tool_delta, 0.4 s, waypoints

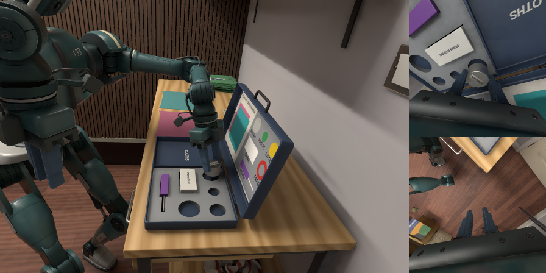R -221 256 312, -1 100 0, 87 1 -49, 22. L 57 413 605, 22 96 -16, 56 1 83, 46. Base. Camera 474, 4 47 88, 100 -8 0

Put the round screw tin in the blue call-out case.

R500500500500501502500 L506498515500500499490 B500500500
